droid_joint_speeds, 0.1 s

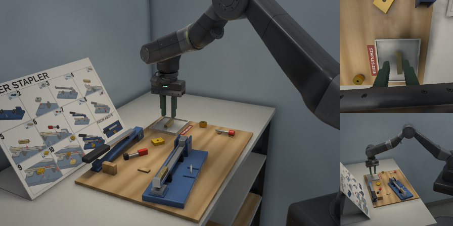R joints -25 62 49 0 69 -113, 701 233 911, 0 0 -100, 66 75 0, 26. Torso joints 489. Base. Camera -324 558 1349, 88 -28 -38, -31 -95 -1

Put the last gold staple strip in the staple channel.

[0.02, 0.05, -0.11, 0.00, 0.05, -0.02, 0.76, 0.000, 0.000, 0.000, 0.00]
